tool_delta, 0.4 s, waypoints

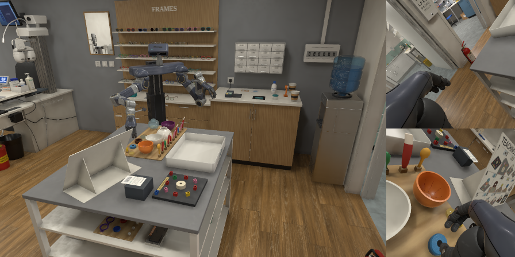R -441 750 1721, 1 100 -3, 18 -3 -98, 27, tips 16 27 123, 23 68 125, 6 69 124, -10 41 65, -21 39 59. L 131 625 2289, 14 98 -17, -65 22 72, 96, tips 15 12 123, 21 -106 124, 4 -106 125, -13 -107 122, -28 -104 102. Base. Camera 1688, -1 38 93, 100 2 0

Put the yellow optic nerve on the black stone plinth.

R448581539504500511508t499495501i500504500m500502501r500499501l500500501 L500500500 B500500500
